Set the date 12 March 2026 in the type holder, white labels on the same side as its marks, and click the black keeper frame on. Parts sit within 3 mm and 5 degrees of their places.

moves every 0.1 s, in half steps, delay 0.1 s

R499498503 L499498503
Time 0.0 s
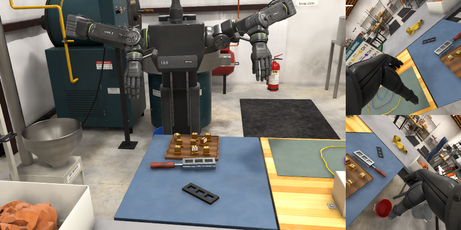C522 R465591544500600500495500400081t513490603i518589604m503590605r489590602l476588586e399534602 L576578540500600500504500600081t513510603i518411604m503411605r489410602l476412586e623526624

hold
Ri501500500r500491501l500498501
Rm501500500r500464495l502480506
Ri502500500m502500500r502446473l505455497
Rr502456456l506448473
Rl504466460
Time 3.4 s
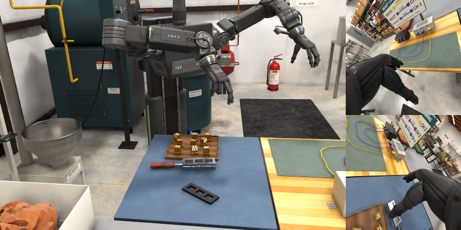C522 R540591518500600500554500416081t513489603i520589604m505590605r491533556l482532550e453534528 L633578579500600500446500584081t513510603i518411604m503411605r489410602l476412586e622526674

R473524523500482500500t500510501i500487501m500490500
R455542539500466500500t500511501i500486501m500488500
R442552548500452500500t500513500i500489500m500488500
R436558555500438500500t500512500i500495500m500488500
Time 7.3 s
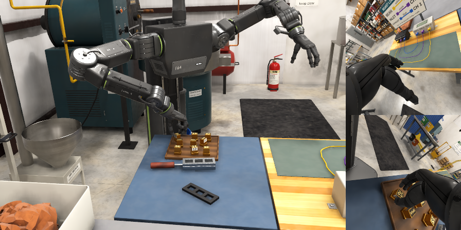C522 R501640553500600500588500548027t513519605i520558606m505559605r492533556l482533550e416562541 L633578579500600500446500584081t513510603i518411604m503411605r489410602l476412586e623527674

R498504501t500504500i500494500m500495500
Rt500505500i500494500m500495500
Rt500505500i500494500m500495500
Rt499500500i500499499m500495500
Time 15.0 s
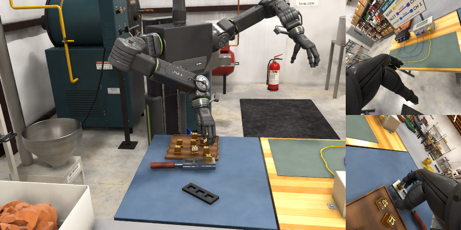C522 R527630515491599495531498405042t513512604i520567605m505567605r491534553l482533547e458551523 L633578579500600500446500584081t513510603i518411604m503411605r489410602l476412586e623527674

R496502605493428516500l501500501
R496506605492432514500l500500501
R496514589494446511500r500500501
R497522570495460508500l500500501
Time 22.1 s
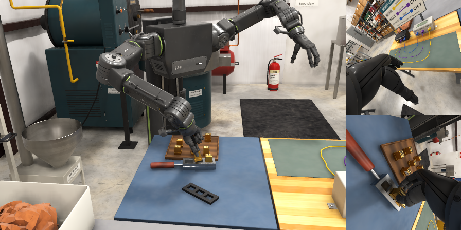C522 R517637502539589478503522597013t513525604i520551605m506551605r492535548l482535543e445564526 L633578579500600500446500584081t513510603i518411604m503411605r489410602l476412586e623527674

R510504492534500527500e590508484
R510506492537498529500e614490484
R508506493528500523500e603482488
R504504494e574482493
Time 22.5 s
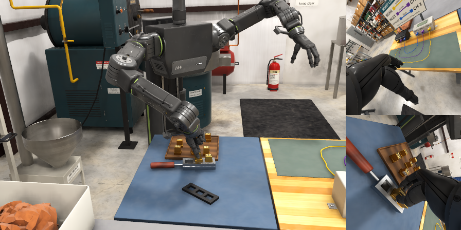C522 R518638501527596496501504600013t513524604i520550605m506550605r492535548l482535543e460564523 L633578579500600500446500584081t513510603i518411604m503411605r489410602l476412586e623527674

R503504497e543494496
R499506498e523498499
hold
hold
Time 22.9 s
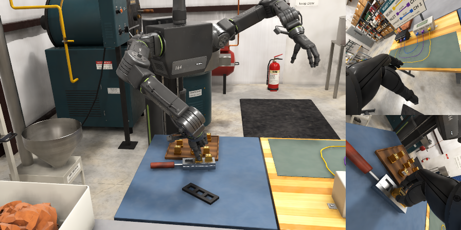C522 R518639501523597500501499600013t513524604i520550605m506550605r492535548l482535543e465563523 L633578579500600500446500584081t513510603i518411604m503411605r489410602l476412586e623527675

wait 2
Rt500511497i499495498m499495498r500501499
R498498501t500504499i500498499m500498499r500501500
Rt500499500i500501500m500501500r500499500
R499494503t500498500i500501500r500499500
R499484503t500498500i500502500m500502500
R500470504500498500500t500498500i500502500m500502500e500476500
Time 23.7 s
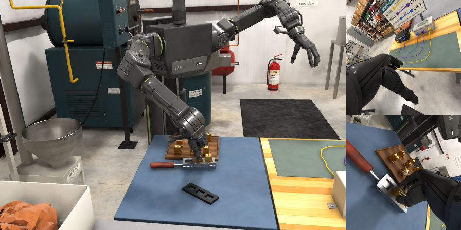C522 R518639500522597500501500600017t513523604i520553605m506552605r492535547l482535543e465562523 L633578579500600500446500584081t513510603i518411604m503411605r489410602l476412586e623527674

R498456516501496504500t500495500i500507500m500507500r500500501l500500501e495464498
R496448534501492508500t500490500i500512500m500512500r500499503l500499503e491454499 Le500498494
R493456559500484517500t500490500i500512500m500512500e493450503
R493468582498474522500t500494500r500499506l501499504
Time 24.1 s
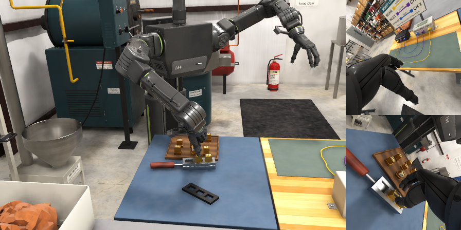C522 R518634502521598500500500600028t513518604i520559605m506559605r492535548l481535544e464558523 L633578579500600500446500584081t513510603i518411604m503411605r489410602l476412586e623526674

R492486595498470529500l500500503
R493496597496468529500
R492510585497474525500l500500501
R494520567498480518500r500500501l501499502
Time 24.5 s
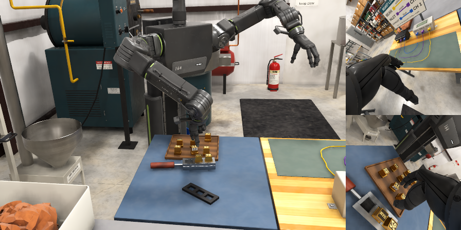C522 R517630515508600501486500599042t513512604i520567605m506567605r492533554l482534548e464551523 L633578579500600500446500584081t513510603i518411604m503411605r489410602l476412586e622527674

R495522543r500500501
R495520521500494504500
hold
hold
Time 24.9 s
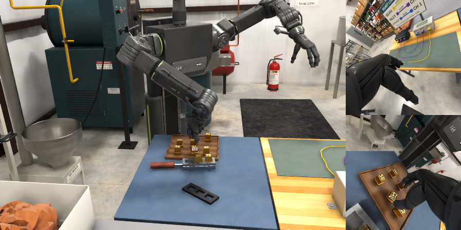C522 R516634523500600500477500597042t513512604i520567605m506567605r492533555l482533550e466551523 L633578579500600500446500584081t513510603i518411604m503411605r489410602l476412586e622527674

hold
R499500503
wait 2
R498510501500508500500t500505500i500495500m500495500e506500500
R497522499500514500500e504510499
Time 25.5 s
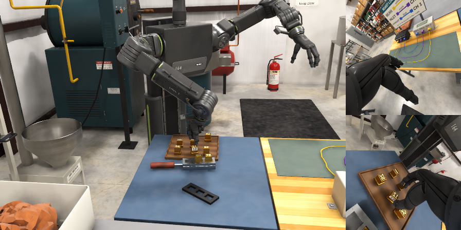C522 R516634523500600500477500597042t513512604i520567605m506567605r492533555l482533550e467551523 L633578579500600500446500584081t513510603i518411604m503411605r489410602l476412586e622527675

R497534499500516500500t500505500i500495500m500495500e504518499
R498538501500514500500t500504500i500494500m500495500e506526498
R498532501t500504500i500494500m500495500e508520499
R499524503t500504500i500494500m500495500e506516500
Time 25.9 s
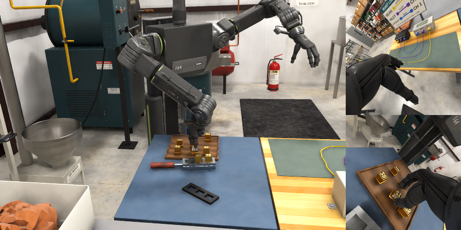C522 R516639523500600500484500599031t513518604i520561606m506561605r492533555l482533550e467553523 L633578579500600500446500584081t513510603i518411604m503411605r489410602l476412586e623526674

R498516501t500504500i500494500m500495500
Rt500504500i500494500m500495500
Rt500504500i500494500m500494500
Rt500504500i500494500m500494500
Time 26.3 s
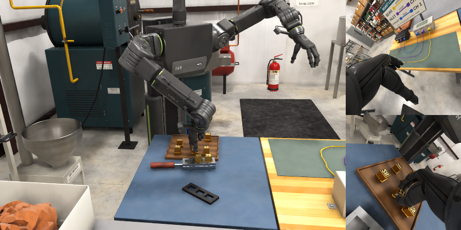C522 R516642523500600500486500599019t513522605i520553606m506555605r492533555l482533550e468555523 L633578579500600500446500584081t513510603i518411604m503411605r489410602l476412586e622527675

Rt500502500i500499500m500494500
Rt500503499i499497499m499498499
Rt500510497i499495498m499497498r500500499l500500499
Rt501515495i499492497m499495496r500500497l500500498
